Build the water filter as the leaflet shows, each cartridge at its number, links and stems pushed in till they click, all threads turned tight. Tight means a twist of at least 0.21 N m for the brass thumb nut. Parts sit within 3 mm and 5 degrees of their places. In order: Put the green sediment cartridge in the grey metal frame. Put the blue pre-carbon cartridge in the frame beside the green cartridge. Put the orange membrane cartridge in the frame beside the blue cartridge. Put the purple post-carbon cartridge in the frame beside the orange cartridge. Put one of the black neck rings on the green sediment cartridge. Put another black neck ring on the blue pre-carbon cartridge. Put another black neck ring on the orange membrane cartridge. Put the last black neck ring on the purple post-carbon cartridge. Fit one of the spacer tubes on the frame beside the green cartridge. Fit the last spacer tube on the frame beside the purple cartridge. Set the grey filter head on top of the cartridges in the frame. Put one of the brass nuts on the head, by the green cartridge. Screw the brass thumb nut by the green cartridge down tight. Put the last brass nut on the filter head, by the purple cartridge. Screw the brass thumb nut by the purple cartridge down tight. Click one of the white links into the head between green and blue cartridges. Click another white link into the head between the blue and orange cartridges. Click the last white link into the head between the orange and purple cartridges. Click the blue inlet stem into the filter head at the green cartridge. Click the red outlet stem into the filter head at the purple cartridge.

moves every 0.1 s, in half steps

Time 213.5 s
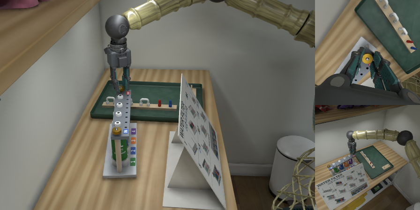C528 R466637545500600500594500533027e565554608

R500500498502602500500
R500500498502592500500e503482483
R500500498500570500510
R500500498500512500509
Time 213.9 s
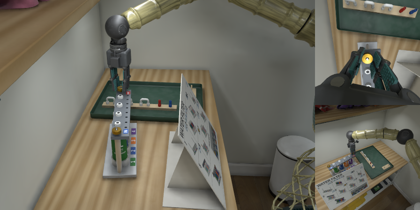C528 R466637545501600500596500473028e566550605

R500498500500456500500
R500498500500418500500e495522515
R500498500500400500500
R500502500500396500500e496526519
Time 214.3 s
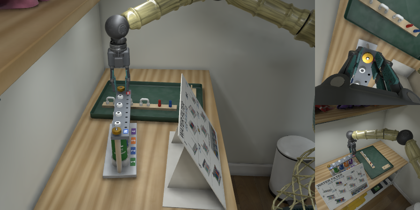C528 R466637544501600500598499518036e565553607

R502500500500396500500
R502500500500396500500e495524515
R500500500500396500500
R500500500500396500500e497526515
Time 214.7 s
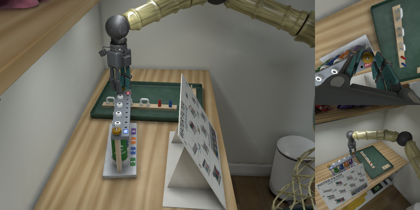C528 R466637545500600500557500582036e564558610

R500498500500394500500
R502502500500396500500e496524511
R500500498500394500500
R500500498500394500500e495520507
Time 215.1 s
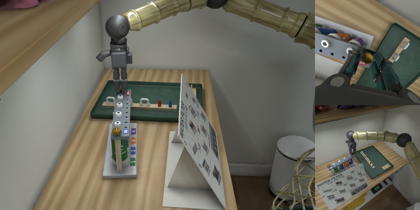C528 R466637545500600500482500598036e564563613

R500500500500396500500
R502500500500396500500e498518509
R502498500500394500500
R500500498500394500500e497522507
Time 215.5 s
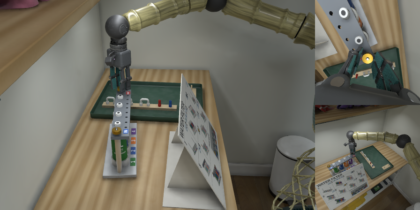C528 R466637545501600500418501557036e563566614

R500500498500396500500
R500500500500396500500e497520507
R502498500500396500500
R502502500500396500500e496516503
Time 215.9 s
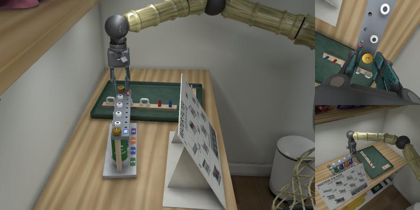C528 R466637545501600500402501482036e562570615

R500500498498398500500
R500500498500408500500e498514502
R500498500500424500500
R502500500500456500500
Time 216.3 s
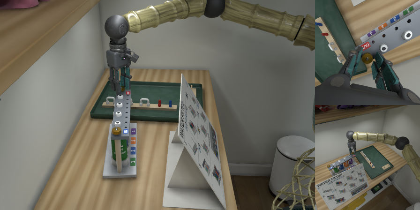C528 R466637545501600500435501424036e562573616

hold
hold
R500500500500500500500
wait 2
R502498498500530500464e500500500
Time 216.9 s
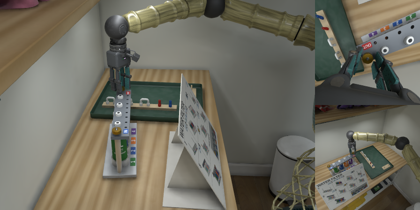C528 R466637545501600500440500420036e562573616

R502498498500562500500
R500500500500586500500e502490500
R500500500502598500500
R500500500502602500500e501488496
